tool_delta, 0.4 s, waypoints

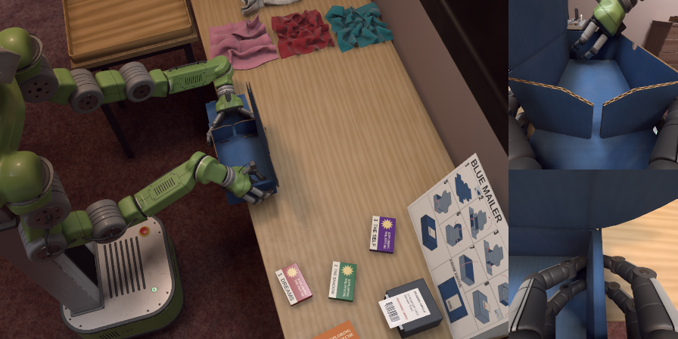R -112 1606 851, 66 75 7, 24 -12 -96, 9, tips 18 -14 144, 18 11 145, -18 8 145, -18 -17 144. L -202 1610 1053, 21 29 -93, -98 0 -22, 126, tips 19 91 135, 18 -90 136, -18 -90 136, -18 90 136. Base. Camera 2398, -8 86 50, 100 9 0

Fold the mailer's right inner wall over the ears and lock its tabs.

R499499501500500500504t500499500i500503500m500503499r500499500 L500499501501500500500t500499500i500499499m500500500r500498501 B500500500
